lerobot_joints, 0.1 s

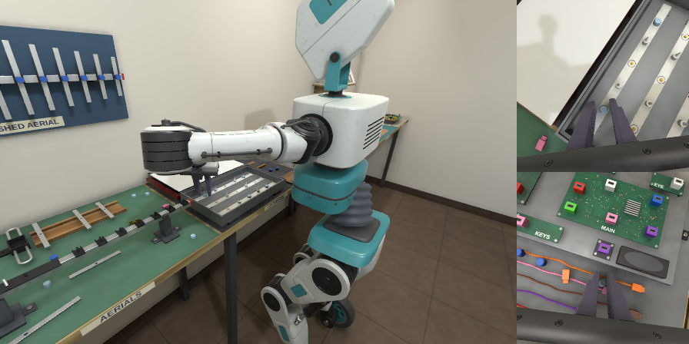R joints 77 77 -84 32 -67 71 -59, 433 -747 832, 37 6 -93, 17 -99 0, 14. L joints 111 73 -123 123 -91 54 -2, 424 251 839, 24 -29 -93, -77 -64 0, 26. Torso joints 300. Base. Camera -232 754 1306, 56 -71 -42, -78 -63 3
{"right_j1.pos": 76.5, "right_j2.pos": 76.5, "right_j3.pos": -84.2, "right_j4.pos": 32.2, "right_j5.pos": -66.8, "right_j6.pos": 71.0, "right_j7.pos": -58.6, "right_grip.pos": 11, "left_j1.pos": 110.9, "left_j2.pos": 72.7, "left_j3.pos": -122.9, "left_j4.pos": 123.0, "left_j5.pos": -91.0, "left_j6.pos": 53.7, "left_j7.pos": -2.1, "left_grip.pos": 21, "t1.pos": 299.6, "forward.pos": 0.0, "left.pos": 0.0, "turn_left.pos": 0.0}

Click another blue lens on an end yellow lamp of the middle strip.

{"right_j1.pos": 79.3, "right_j2.pos": 83.3, "right_j3.pos": -84.1, "right_j4.pos": 47.9, "right_j5.pos": -71.3, "right_j6.pos": 70.3, "right_j7.pos": -48.7, "right_grip.pos": 0, "left_j1.pos": 111.2, "left_j2.pos": 72.8, "left_j3.pos": -122.7, "left_j4.pos": 123.1, "left_j5.pos": -90.7, "left_j6.pos": 54.1, "left_j7.pos": -2.2, "left_grip.pos": 21, "t1.pos": 299.6, "forward.pos": 0.0, "left.pos": 0.0, "turn_left.pos": 0.0}
